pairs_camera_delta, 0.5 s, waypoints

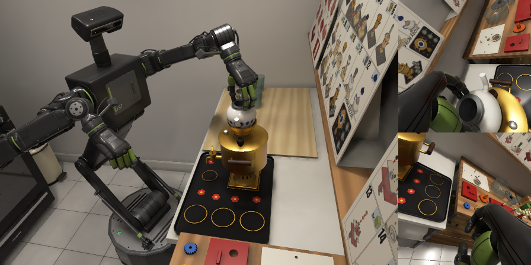R -231 107 909, 12 82 56, 83 23 -51, 8, tips 17 31 106, 18 64 108, 7 43 74, -10 41 66, -22 39 60. L 139 -99 955, 11 81 57, -51 -44 74, 54, tips 16 -8 125, 23 -77 126, 6 -78 125, -10 -42 58, -22 -41 52. Base. Camera 827, -12 -82 -56

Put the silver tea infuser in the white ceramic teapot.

R: position x=+0 y=+0 z=+0 grip=+1 thumb thumb_x=-1 thumb_y=+0 thumb_z=+1 index index_x=+0 index_y=+0 index_z=+0 middle middle_x=+0 middle_y=+0 middle_z=+0 ring ring_x=+0 ring_y=+0 ring_z=+0 little little_x=+0 little_y=+0 little_z=+0 | L: position x=+0 y=+0 z=+1 rotation rx=+0.1 ry=-0.1 rz=+0.1 grip=+18 thumb thumb_x=-1 thumb_y=+4 thumb_z=+0 index index_x=+0 index_y=-12 index_z=+0 middle middle_x=+0 middle_y=-12 middle_z=+0 ring ring_x=+0 ring_y=+1 ring_z=+4 little little_x=+0 little_y=+1 little_z=+3 | base forward=+0 left=+0 turn_left=+0.0
